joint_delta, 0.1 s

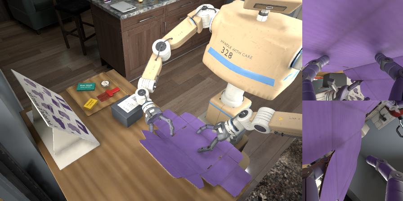R joints 68 13 -107 43 19 42 34, 557 12 83, 23 96 -17, -69 28 66, 52, tips 0 -36 147, 0 33 147. L joints 83 38 -114 118 -21 -36 9, 415 97 17, 48 -49 -73, 72 69 1, 84, tips 0 50 146, 0 -51 146. Torso joints 551. Base. Camera 944 376 830, -46 -54 -71, -77 64 1

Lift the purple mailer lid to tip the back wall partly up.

R509512473516539527433484t500506499i500500500 L493493497477494527503505t500500502i500495501 B500500500
